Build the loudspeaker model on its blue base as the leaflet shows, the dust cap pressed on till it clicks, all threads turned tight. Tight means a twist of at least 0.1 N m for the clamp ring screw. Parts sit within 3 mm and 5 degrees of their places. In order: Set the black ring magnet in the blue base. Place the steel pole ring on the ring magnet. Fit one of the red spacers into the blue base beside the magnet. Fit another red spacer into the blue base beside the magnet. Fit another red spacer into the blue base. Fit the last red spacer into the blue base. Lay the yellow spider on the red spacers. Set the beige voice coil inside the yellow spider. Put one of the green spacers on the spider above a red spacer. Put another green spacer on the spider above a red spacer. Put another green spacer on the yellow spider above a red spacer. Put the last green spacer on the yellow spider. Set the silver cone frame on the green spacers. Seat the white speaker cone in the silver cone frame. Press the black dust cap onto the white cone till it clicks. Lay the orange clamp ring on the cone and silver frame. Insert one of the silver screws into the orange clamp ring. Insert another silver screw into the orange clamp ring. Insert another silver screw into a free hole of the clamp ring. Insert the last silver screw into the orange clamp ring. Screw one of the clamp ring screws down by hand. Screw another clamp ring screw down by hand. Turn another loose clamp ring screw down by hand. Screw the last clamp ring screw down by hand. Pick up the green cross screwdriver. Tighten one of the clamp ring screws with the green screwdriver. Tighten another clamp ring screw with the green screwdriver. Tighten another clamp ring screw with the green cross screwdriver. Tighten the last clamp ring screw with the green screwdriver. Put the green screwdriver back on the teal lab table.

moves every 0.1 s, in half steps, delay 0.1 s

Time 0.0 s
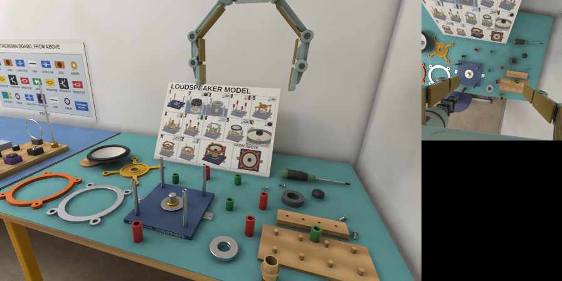C521 R520517368500600500595500470176e441358321

hold
R506494501
R514486503500500500460
R539504510500500500460
R572540517500500500460
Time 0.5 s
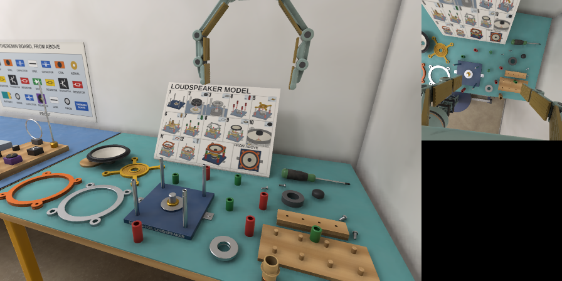C521 R523515369500600500595500470160e441358320

R601578524500500500460
R609594525500500500460
R611596526500500498460
R609592525501500496464
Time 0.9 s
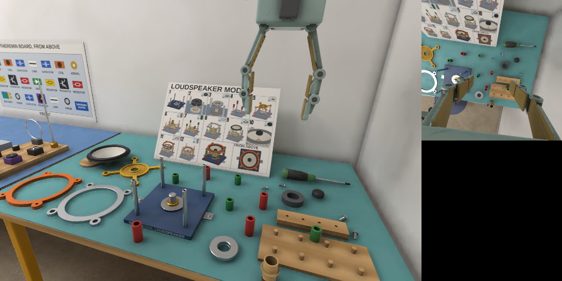C521 R546533375498600499595502470095e465379330

R593576522
R561548513
R531522507504500493500
R510506500
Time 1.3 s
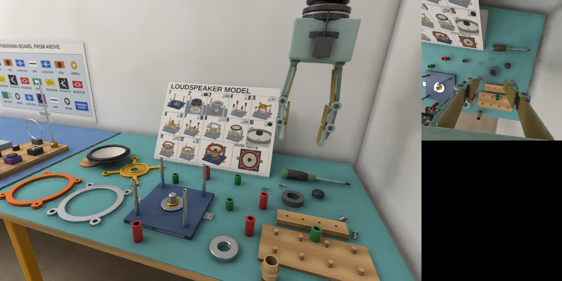C521 R560544378497600499595502470074e476392333

R504502501
hold
hold
R500502500
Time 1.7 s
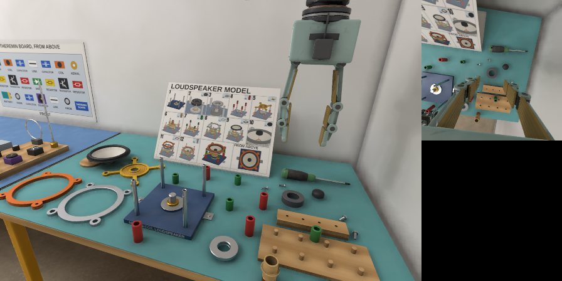C521 R560544378500600500596500470074e476392333

R500510500e498508500
R500522500e498522500
R500536500e500536500
R500546500e502544500
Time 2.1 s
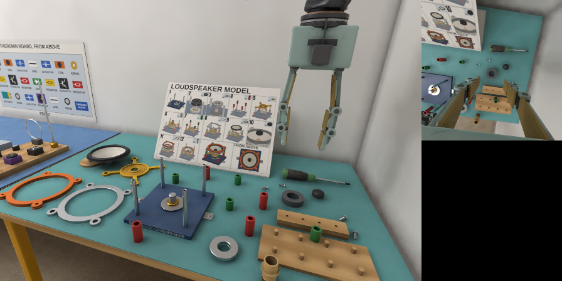C521 R560549378500600500596500470074e475396333

R500554500e503548503
R500550500e502544500
R500542500e500542500
R500540500e500542500
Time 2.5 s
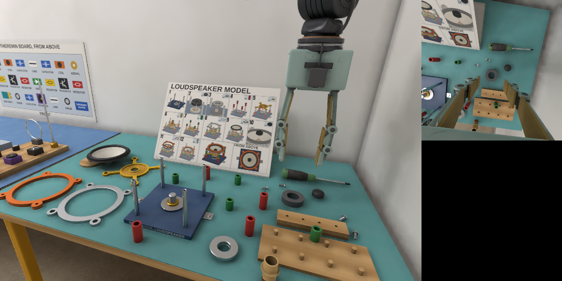C521 R560559378500600500596500470074e476403333

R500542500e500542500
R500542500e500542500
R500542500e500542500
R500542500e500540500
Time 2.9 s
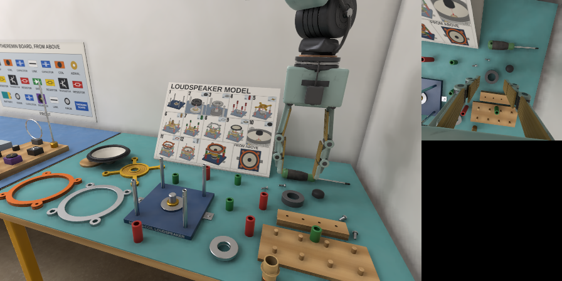C521 R560567378500600500596500470074e476412333

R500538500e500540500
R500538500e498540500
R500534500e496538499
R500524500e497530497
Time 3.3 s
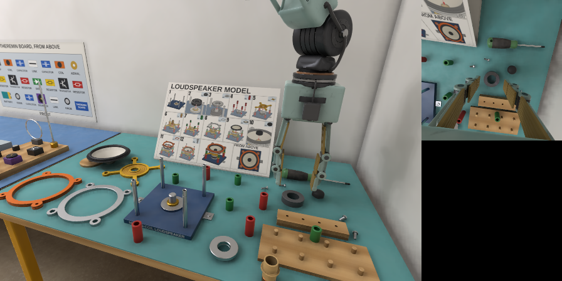C521 R560576378500600500596500470074e476421333

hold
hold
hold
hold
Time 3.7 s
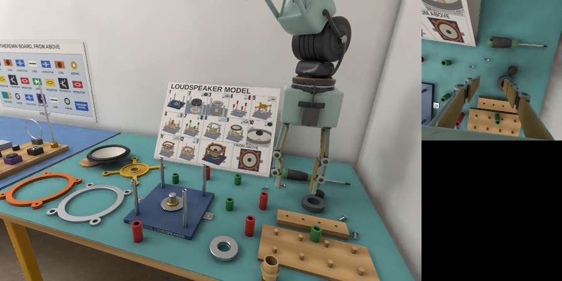C521 R560578378500600500596500470074e475425333

hold
hold
R511492494500494500500
R525486487500488500500
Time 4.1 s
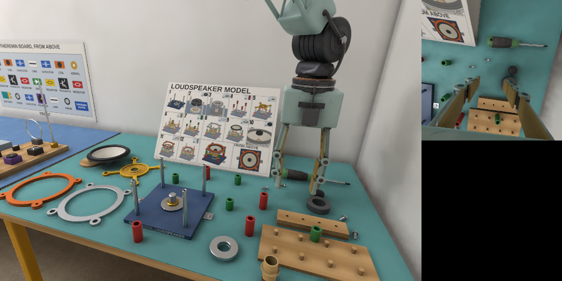C521 R561578378500600500596500471074e475425333

R548500475500476500500
R566522469500466500500
R559526472500470502500
R537512481500482500500
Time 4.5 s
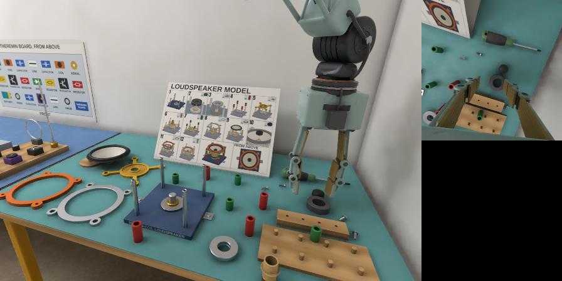C521 R573579372499600500600501492074e483432330

R516502491500492498500
R505500497
hold
hold
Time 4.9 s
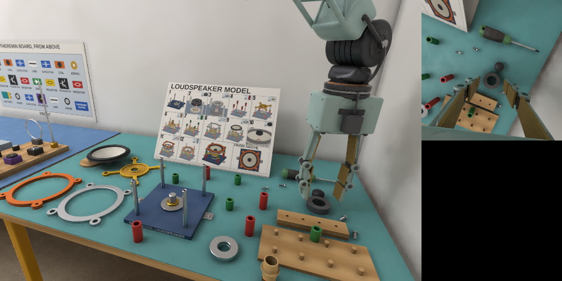C521 R575579371499600500600501496074e484433329

R500508500498500498500
R498518500
R498530500
R500534498
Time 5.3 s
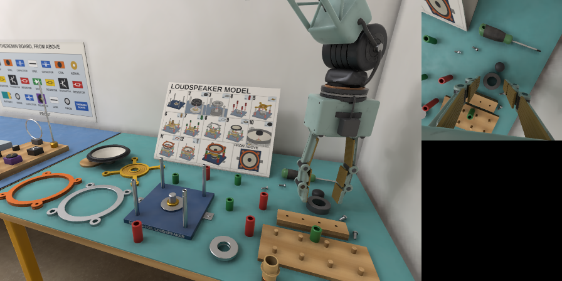C521 R575582371500600499600500496074e484433330

R500528500
R500516500500500498479
hold
hold
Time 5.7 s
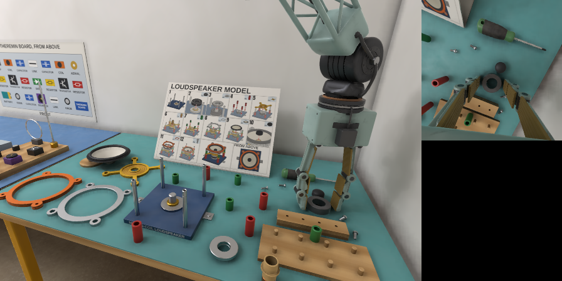C521 R575587371500600499600500496074e486436331

hold
hold
hold
R500498500
R496488499
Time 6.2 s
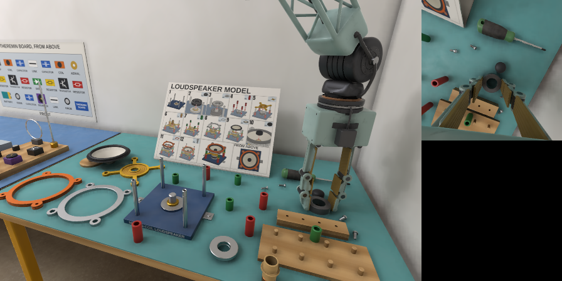C521 R575587371501600499600499496056e486436331

R486468499500498500500
R459428500500496500500
R431394500500494500500
R402382500500492502500
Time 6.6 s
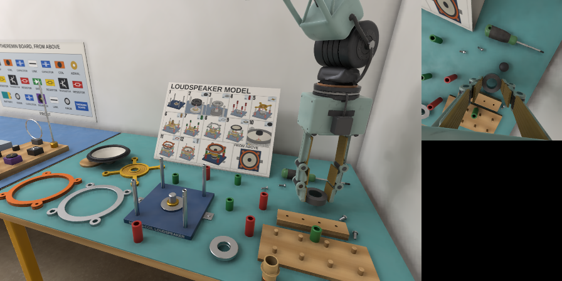C521 R569577371502600500600498497056e481429329

R388394499499490504500
R378424499497490505500
R370454497496490507500
R365480500498490508500
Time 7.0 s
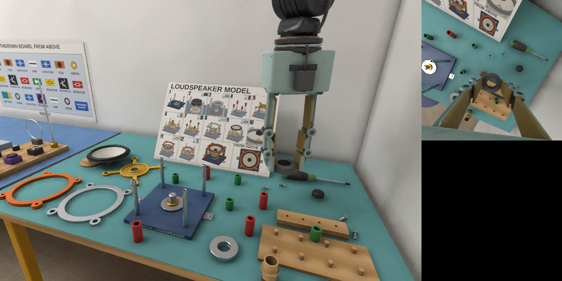C521 R541557370503600500600497505056e455402324

R364492498498490508500
R364498498499490506500
R364500498499488506500
R362502497499488506500
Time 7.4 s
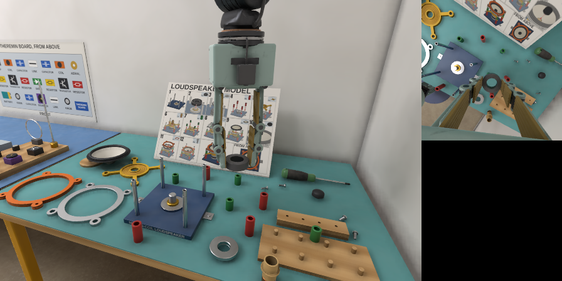C521 R516556369503600500599497512056e442393322

R364508498499490506500
R376530498499490506500
R392554498499492506500
R427568499499494506500
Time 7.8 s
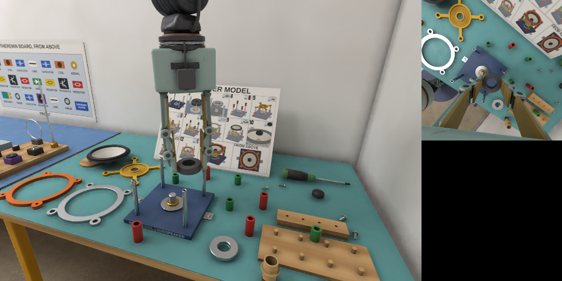C521 R488560368503600500598497520056e427385322

R457566499
R484548501
R496528499
R500508498
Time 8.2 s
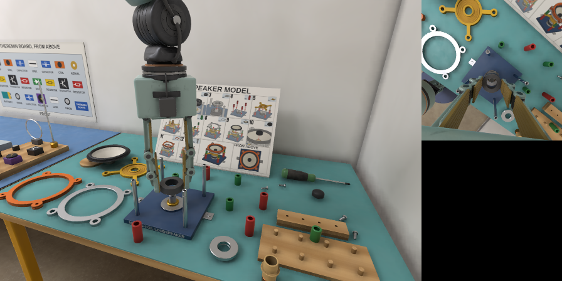C521 R480572368501600499598499522056e429388328

R500502500
hold
hold
R500512500
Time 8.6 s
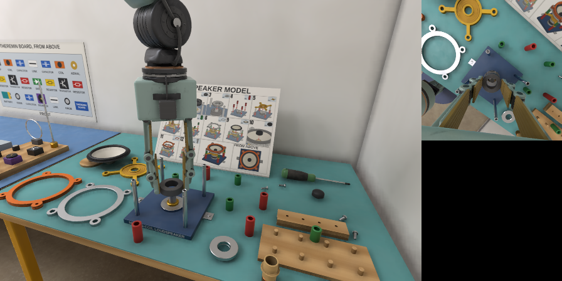C521 R480573368501600500598499522056e430389328

R500524500500500502500
R502538500
R502542500
R500534502
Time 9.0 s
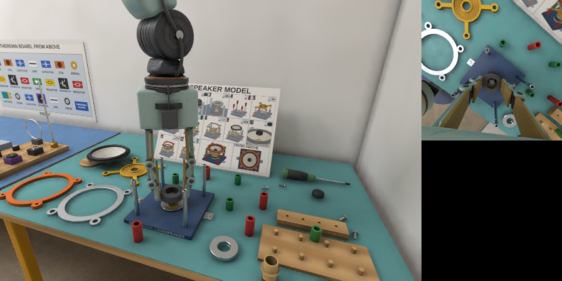C521 R481579368500600499598501522056e434392331

R498518500
R500504500
hold
hold
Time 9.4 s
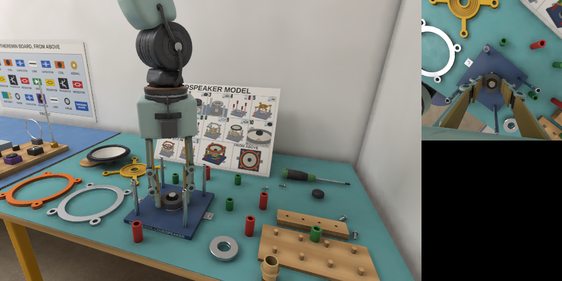C521 R480582368500600500598500521056e436394333

R500502500500498500511
hold
hold
hold
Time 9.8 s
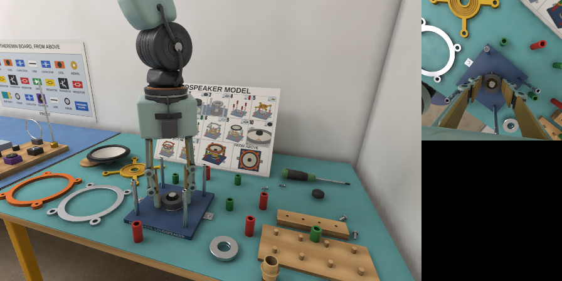C521 R480583368500600500597500522067e436394333

hold
hold
R500492498
R503480497500502500500
R514450484500504500507
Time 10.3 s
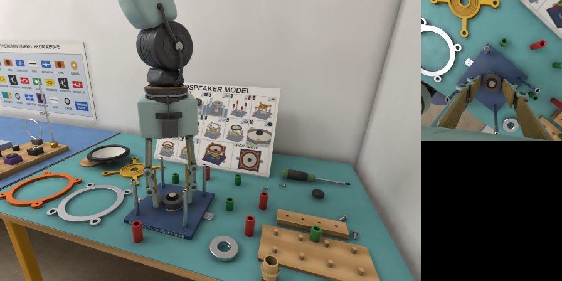C521 R481581368500600500598500522067e436394333

R532412466500508500500
R553386442500514502500
R574382420500518502500
R587420406500520502500
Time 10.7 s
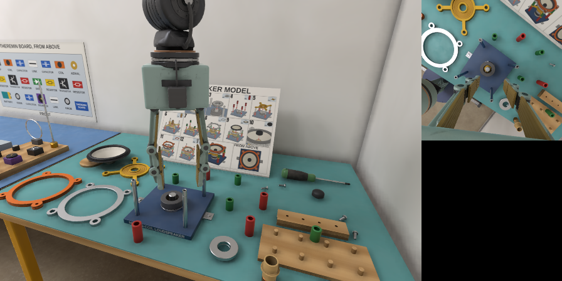C521 R491559357500600501599500513074e428384315

R591484401498522500500
R584552412496520499500
R564594430496516499500
R541604453497512497500
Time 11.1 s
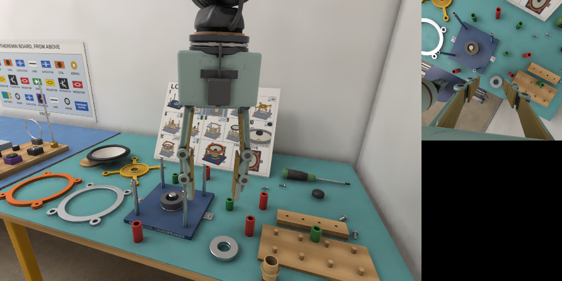C521 R508565339498600502600502499074e442388308

R521594476
R506566491
R500540498
R498518502
